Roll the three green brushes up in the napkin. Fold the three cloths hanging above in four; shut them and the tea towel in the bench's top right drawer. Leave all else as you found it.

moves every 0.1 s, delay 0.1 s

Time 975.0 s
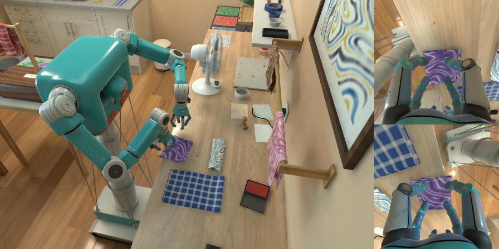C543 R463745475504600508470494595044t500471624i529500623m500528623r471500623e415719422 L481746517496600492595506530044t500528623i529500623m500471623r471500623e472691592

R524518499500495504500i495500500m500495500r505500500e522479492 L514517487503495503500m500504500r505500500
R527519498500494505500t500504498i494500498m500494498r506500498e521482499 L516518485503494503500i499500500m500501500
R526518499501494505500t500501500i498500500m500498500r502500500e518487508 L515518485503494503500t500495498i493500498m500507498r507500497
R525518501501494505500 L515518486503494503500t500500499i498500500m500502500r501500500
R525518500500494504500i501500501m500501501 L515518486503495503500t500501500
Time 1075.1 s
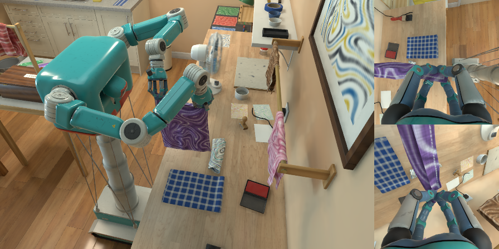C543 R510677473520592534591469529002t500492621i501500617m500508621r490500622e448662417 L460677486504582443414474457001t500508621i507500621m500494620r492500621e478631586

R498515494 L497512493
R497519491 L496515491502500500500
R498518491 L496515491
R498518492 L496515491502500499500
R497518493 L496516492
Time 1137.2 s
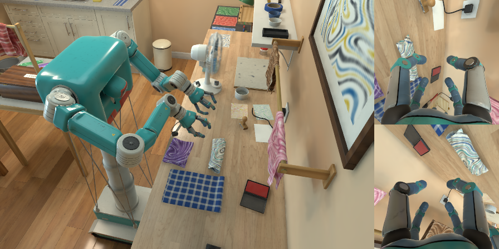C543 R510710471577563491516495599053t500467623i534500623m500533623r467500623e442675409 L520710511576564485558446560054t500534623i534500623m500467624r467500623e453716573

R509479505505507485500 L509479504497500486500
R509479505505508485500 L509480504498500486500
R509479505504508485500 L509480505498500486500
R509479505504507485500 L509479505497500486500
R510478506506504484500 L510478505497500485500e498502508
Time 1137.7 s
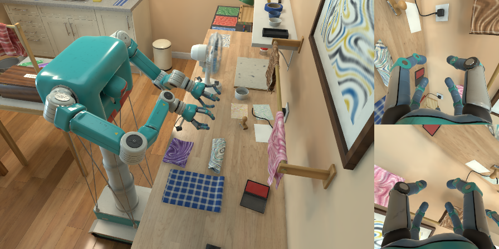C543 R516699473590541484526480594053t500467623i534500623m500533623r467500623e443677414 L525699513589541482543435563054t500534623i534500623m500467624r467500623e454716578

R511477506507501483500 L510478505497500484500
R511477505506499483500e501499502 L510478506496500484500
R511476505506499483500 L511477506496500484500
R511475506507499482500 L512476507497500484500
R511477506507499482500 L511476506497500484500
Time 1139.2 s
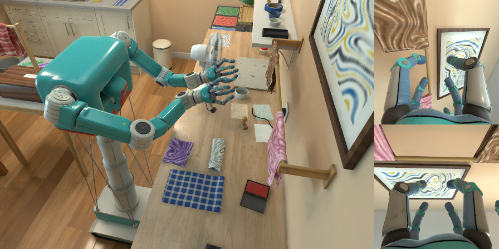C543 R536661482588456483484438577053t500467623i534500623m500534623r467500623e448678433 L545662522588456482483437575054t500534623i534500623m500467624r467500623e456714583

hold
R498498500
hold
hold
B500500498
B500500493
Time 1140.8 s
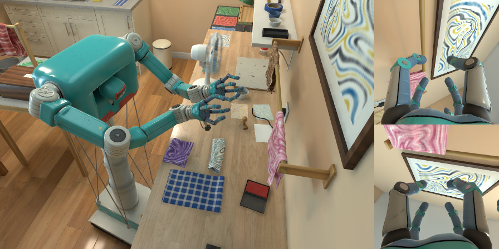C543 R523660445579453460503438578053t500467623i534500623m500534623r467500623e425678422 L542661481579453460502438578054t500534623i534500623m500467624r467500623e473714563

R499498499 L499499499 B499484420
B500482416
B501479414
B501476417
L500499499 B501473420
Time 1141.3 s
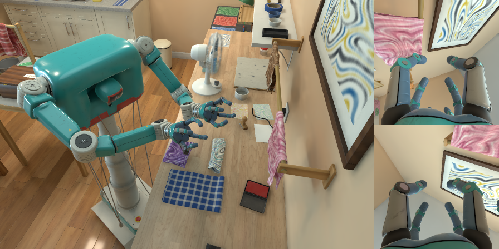C543 R497659409563453438526438574053t500467623i534500623m500534623r467500623e396678415 L525661438563453438526438574054t500534623i534500623m500467624r467500623e484713537

R499499501 B502471422
B502468428
B501465436
R501499501 B500462441
B500460440
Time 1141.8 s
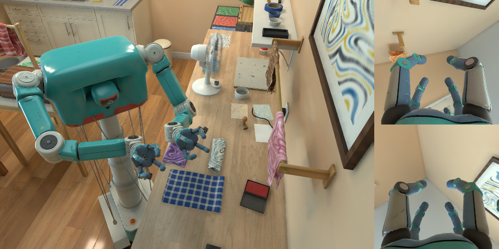C543 R462660379542453422547438563053t500467623i534500623m500534623r467500623e368678416 L498661398542453422547438563054t500534623i534500623m500467624r467500623e488713506

B500457443
B500455453
L501499501 B500453461
R501498502 B500450472
R501498501 B499448484
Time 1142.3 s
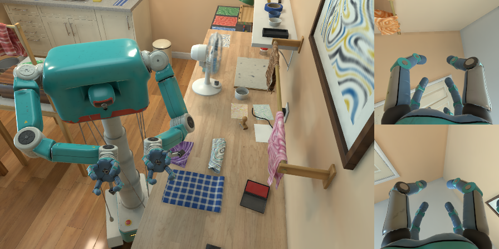C543 R430660364522453414561438550053t500467623i534500623m500534623r467500623e347678422 L469661374522453415560438550054t500534623i534500623m500467624r467500623e485713480

L501499501 B498447488
L501498504 B497446486
B497446488
L499498502500499500500 B494445493
R500499500 B483445497
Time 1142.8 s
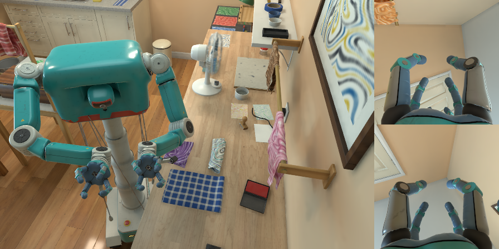C543 R423660362518453413563438547053t500467623i534500623m500534623r467500623e344678424 L463661370518453413563438547054t500534623i534500623m500467624r467500623e484714475

B466447483
B453450475
B445451475
R498498503 B442452475
B443453475
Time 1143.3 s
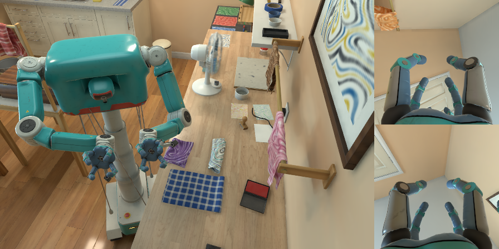C543 R424659381521453414561438549053t500467623i534500623m500534623r467500623e343678439 L464660390522453415560438550054t500534623i534500623m500467624r467500623e481714496

L501500498 B450453475
B460454475
B475454475
B488454477
B494454482
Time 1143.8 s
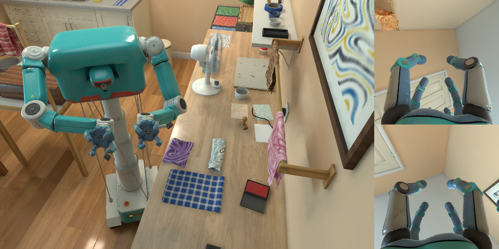C543 R419659402521453414561438549053t500467623i534500623m500534623r467500623e338678459 L459660411522453415560438550054t500534623i534500623m500467624r467500623e476714516

B496454499
R500497503 L500497503 B496453520
R503496507499499500500 B495454533
R503497505 L503498505 B494456531
B494458531
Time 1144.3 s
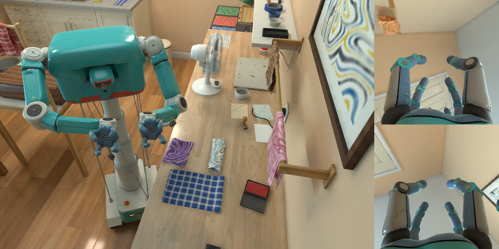C543 R426659404526453416559438552053t500467623i534500623m500534623r467500623e342678458 L466660415526453416558438552054t500534623i534500623m500467624r467500623e477714521

R498500497 B495459541
B495460552
L502498504 B494463555
R501498503 B494467552
B494470554
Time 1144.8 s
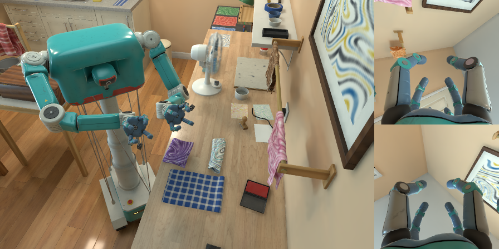C543 R454660419543453423546438563053t500467623i534500623m500534623r467500623e360678455 L490661438543453423546438563054t500534623i534500623m500467624r467500623e479714545

B495471565
L502500501 B495474569
L501499502 B496477570
R499498501 L499498501 B496480571
B497483576
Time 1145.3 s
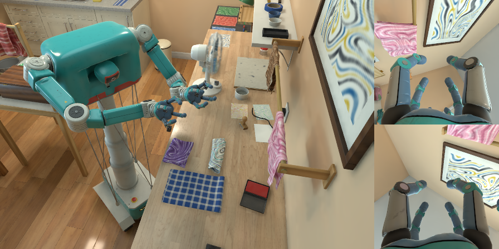C543 R484660445562453437528438573053t500467623i534500623m500534623r467500623e383678455 L513661474562453437528438573054t500534623i534500623m500467624r467500623e474714573

B498486577
L501499501 B499488578
B499491578
R499499500 B500494575
B501496571
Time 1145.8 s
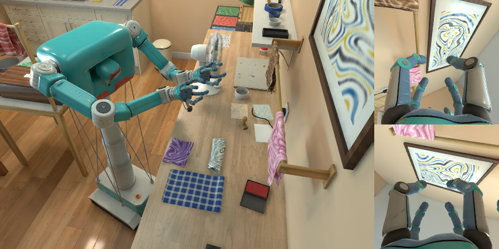C543 R507660481577453457506438578053t500467623i534500623m500534623r467500623e408678462 L527661516577453457506438578054t500534623i534500623m500467624r467500623e462714601

B501498568
B501500565
B501502557
B501505550
R500499499 B501507543
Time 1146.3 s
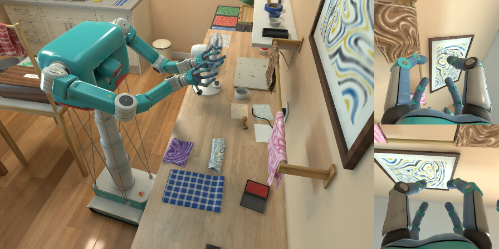C543 R519660514585453476488438578053t500467623i534500623m500534623r467500623e427678473 L531661553585453476488438577054t500534623i534500623m500467624r467500623e447714620

B501508534
B500510525
R498498499 L499498499 B500511518
B500512511
R498498499 L498498499
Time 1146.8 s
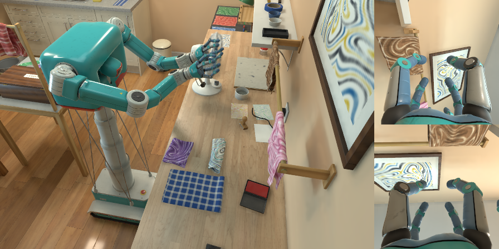C543 R524660530587453486479438576053t500467623i534500623m500534623r467500623e437678479 L531661571587453486479438575054t500534623i534500623m500467624r467500623e439714628

hold
hold
hold
hold
Le497503496 B500500500
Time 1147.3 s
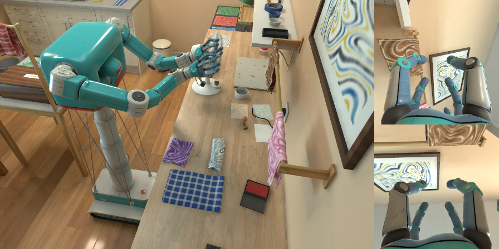C543 R524660531587453486478438575053t500467623i534500623m500534623r467500623e437678479 L530661571587453487478438575054t500534623i534500623m500467624r467500623e439714628

Le492508488
Le488511482
Le488511480
hold
hold
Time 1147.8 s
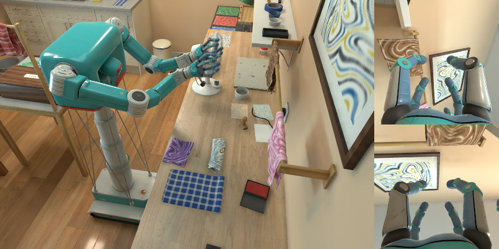C543 R524660531587453486478438575053t500467623i534500623m500534623r467500623e437678479 L530661571587453487478438575054t500534623i534500623m500467624r467500623e435717621

hold
hold
hold
R499499500 L498499500
R499503500e496516501 L499503500e498506498
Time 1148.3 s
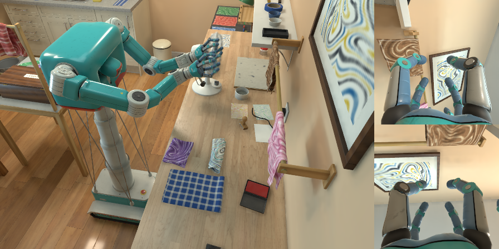C543 R524660531587453486478438575053t500467623i534500623m500534623r467500623e437678479 L530661571587453487478438575054t500534623i534500623m500467624r467500623e435718621

R498510500e493532503 L499510500e498513497
R499518500e492540504 L499518500e498519498
R499523500e492541506 L499523500e498522499
R499525500e492539506 L499524500e497523499
R499522500e494534505 L498521500e498522499
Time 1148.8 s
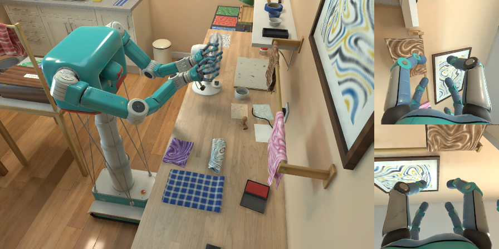C543 R524667531587453486478438575053t500467623i534500623m500534623r467500623e434694481 L530668571587453487478438575054t500534623i534500623m500467624r467500623e434725620

R499518500e496530504 L498518500e500521500
R498520500e496531504 L499520500e500522500
R498520501e496530504 L499519500e500521499
R499519500e496529505 L499518500e500521499
R499518500e496528505 L499518500e500521500
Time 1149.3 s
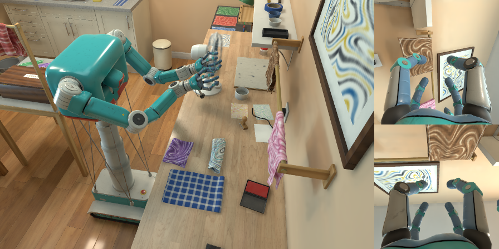C543 R524680531587453487478438575053t500467623i534500623m500534623r467500623e431711483 L530681571587453487478438575054t500534623i534500623m500467624r467500623e433737619

R499520500e495529505 L499519500e500521500
R499519500e495529506 L499519500e500521500
R499517500e495529506 L498517500e500521500
R498512501e496527506 L498512500e503519500
R498506500e496520506 L499506501e503512501
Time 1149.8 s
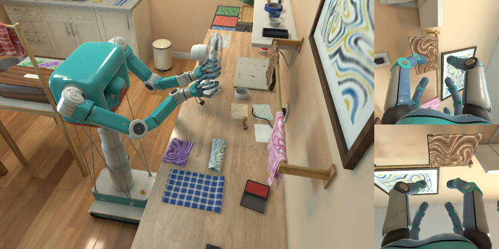C543 R524690531587453487478438575053t500467623i534500623m500534623r467500623e429726486 L530691571587453487478438575054t500534623i534500623m500467624r467500623e433748619

Re497510505
hold
hold
hold
hold
